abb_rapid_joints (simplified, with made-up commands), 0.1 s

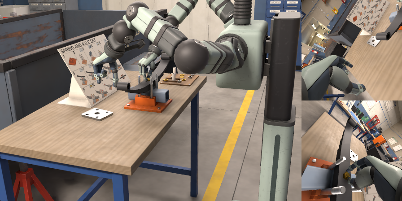R joints 141 17 23 118 -3 -3 -52, 467 -58 928, 2 3 -100, 57 82 3, 0, tips 4 31 102, 19 47 105, 5 37 57, -8 34 51. L joints 159 80 52 113 78 -10 -71, 437 377 1041, 1 0 -100, -97 26 -1, 39, tips 12 -4 104, 12 -75 106, 5 -36 62, -8 -33 55. Torso joints 680. Base. Camera -121 1406 1388, 34 -88 -34, -93 -35 -3
T_ROB_R: MoveAbsJ [141.4,16.8,22.9,118.4,-3.1,-2.8,-51.9], v10, fine, tool0;
T_ROB_R: g_MoveTo 0.0;
T_ROB_R: Set_thumb [3.7,31.4,101.7];
T_ROB_R: Set_index [18.8,47.0,105.0];
T_ROB_R: Set_middle [5.3,36.6,57.0];
T_ROB_R: Set_ring [-8.1,33.9,51.3];
T_ROB_L: MoveAbsJ [159.2,80.5,51.6,112.6,77.6,-10.2,-71.1], v10, fine, tool0;
T_ROB_L: g_MoveTo 39.1;
T_ROB_L: Set_thumb [12.3,-4.0,104.3];
T_ROB_L: Set_index [12.1,-75.0,105.6];
T_ROB_L: Set_middle [5.4,-36.5,62.2];
T_ROB_L: Set_ring [-8.1,-33.5,55.4];
Set_torso [679.8];
Set_base [0.0,0.0,0.0];

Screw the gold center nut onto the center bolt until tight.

T_ROB_R: MoveAbsJ [144.3,11.1,29.9,125.3,14.9,12.9,-19.1], v300, fine, tool0;
T_ROB_R: Set_thumb [13.8,43.2,98.1];
T_ROB_R: Set_index [16.6,31.9,98.1];
T_ROB_R: Set_middle [5.3,36.6,54.0];
T_ROB_R: Set_ring [-8.1,33.9,49.3];
T_ROB_L: MoveAbsJ [159.3,80.3,51.6,112.4,77.7,-10.3,-71.1], v10, fine, tool0;
T_ROB_L: g_MoveTo 39.2;
T_ROB_L: Set_thumb [12.2,-4.1,104.3];
T_ROB_L: Set_middle [5.4,-36.2,62.6];
T_ROB_L: Set_ring [-8.2,-33.5,55.5];
Set_torso [678.6];
